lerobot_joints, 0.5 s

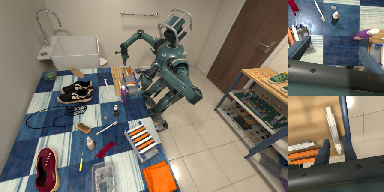R joints 99 72 -108 116 -92 80 -136, 390 -324 792, 0 0 -100, 1 -100 0, 28. L joints 94 83 -63 117 92 -90 24, 428 369 1015, 50 -8 -86, -18 -98 -1, 110. Torso joints 267. Base. Camera 622 1001 1594, -27 -67 -69, -96 28 10
{"right_j1.pos": 98.5, "right_j2.pos": 71.5, "right_j3.pos": -107.9, "right_j4.pos": 116.2, "right_j5.pos": -91.7, "right_j6.pos": 79.9, "right_j7.pos": -136.2, "right_grip.pos": 26, "left_j1.pos": 93.8, "left_j2.pos": 83.2, "left_j3.pos": -63.0, "left_j4.pos": 117.3, "left_j5.pos": 91.8, "left_j6.pos": -89.6, "left_j7.pos": 24.4, "left_grip.pos": 100, "t1.pos": 266.8, "forward.pos": 0.0, "left.pos": 0.0, "turn_left.pos": 0.0}

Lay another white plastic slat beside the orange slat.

{"right_j1.pos": 97.5, "right_j2.pos": 70.4, "right_j3.pos": -110.6, "right_j4.pos": 115.7, "right_j5.pos": -93.5, "right_j6.pos": 76.7, "right_j7.pos": -135.3, "right_grip.pos": 26, "left_j1.pos": 93.5, "left_j2.pos": 83.5, "left_j3.pos": -63.2, "left_j4.pos": 117.7, "left_j5.pos": 91.6, "left_j6.pos": -89.1, "left_j7.pos": 24.4, "left_grip.pos": 100, "t1.pos": 269.9, "forward.pos": -0.1, "left.pos": 0.1, "turn_left.pos": 0.0}
